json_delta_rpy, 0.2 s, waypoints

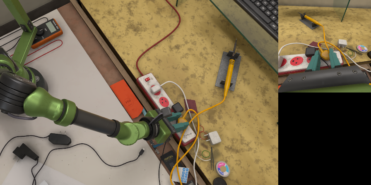R 576 -23 58, 68 46 -57, 67 -71 22, 31. Camera 497 -290 941, -8 36 -93, 98 21 0

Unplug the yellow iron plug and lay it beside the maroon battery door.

{"arm": {"position": {"x": 2.2, "y": -0.8, "z": 9.7}, "rotation": {"roll": 1.0, "pitch": 4.6, "yaw": -0.5}, "grip": 0.00}}
